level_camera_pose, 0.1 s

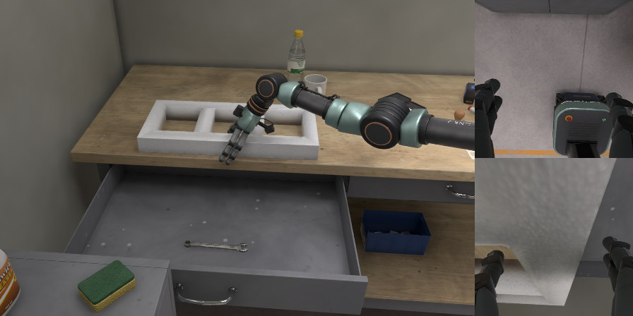R -25 708 1123, -51 85 10, -8 7 -99, 126, tips 0 -73 146, 12 69 148, -12 72 148. L 77 933 303, 0 100 0, 12 0 99, 126, tips 0 75 145, 12 -74 147, -12 -74 147. Camera 1618, 0 56 83, 100 0 0
R494677531449585510492507401126t500500500i500500500m500500500 L519733326500600500512500599126t500500500i500500500m500500500

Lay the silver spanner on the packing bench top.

Rt500498499i500506498m500502499
